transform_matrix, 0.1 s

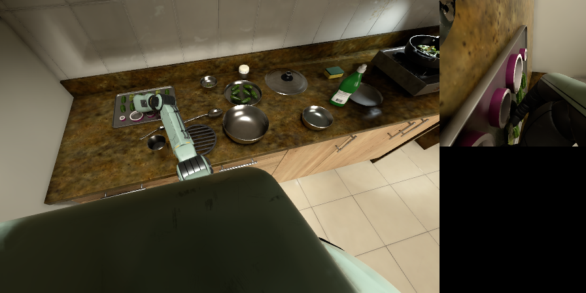R -157 819 868, 6 79 -60, -100 9 3, 17, tips 18 31 148, 20 81 150, 8 53 90, -14 48 80. Base. Head 76 58. Camera 47 66 1526, 13 52 -85, 97 -24 0
matrix: -0.079 -0.995 0.056 -0.157 -0.600 0.093 0.795 0.819 -0.796 0.029 -0.604 0.868; gripper: 0.017; thumb: 0.018 0.031 0.148; index: 0.020 0.081 0.150; middle: 0.008 0.053 0.090; ring: -0.014 0.048 0.080
base: 0.000 0.000 0.000
head: 1.328 1.012

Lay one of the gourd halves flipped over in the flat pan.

matrix: -0.076 -0.995 0.058 -0.157 -0.610 0.092 0.787 0.818 -0.789 0.024 -0.614 0.868; thumb: 0.022 0.031 0.148; index: 0.020 0.082 0.150
